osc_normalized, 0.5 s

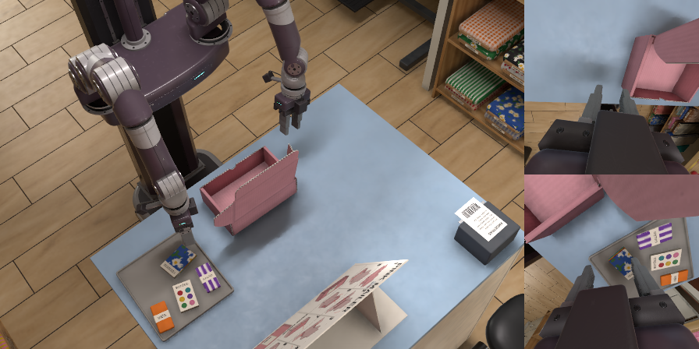R 472 -231 101, 3 0 -100, 93 -37 3, 69. L 419 185 137, 10 -21 -97, 0 -98 21, 34. Base. Camera 1298 -513 1584, -46 31 -83, 63 77 -7

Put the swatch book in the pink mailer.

[0.042, -0.209, -0.034, -0.011, 0.042, 0.570, -0.47, 0.000, 0.000, 0.000, 0.000, 0.000, 0.000, 0.28, 0.000, 0.000, 0.000]
